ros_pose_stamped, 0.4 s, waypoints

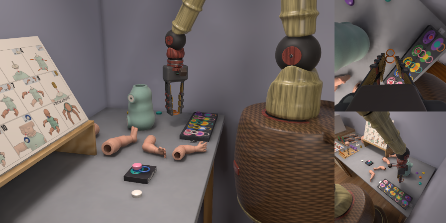R 388 -289 75, 1 -1 -100, -94 -34 -1, 31. Base. Camera 459 937 437, -3 -96 -29, -100 4 -1
pose: {position: {x: 0.3884, y: -0.2892, z: 0.0753}, orientation: {x: -0.820, y: 0.572, z: -0.005, w: 0.001}}
gripper: {position: 0.0315}
base: {forward: 0.0000, left: 0.0000, turn_left: 0.000}

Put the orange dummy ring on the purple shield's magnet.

pose: {position: {x: 0.3207, y: -0.3408, z: 0.1035}, orientation: {x: -0.934, y: 0.355, z: -0.030, w: -0.010}}
gripper: {position: 0.0265}
base: {forward: -0.0001, left: -0.0002, turn_left: 0.000}
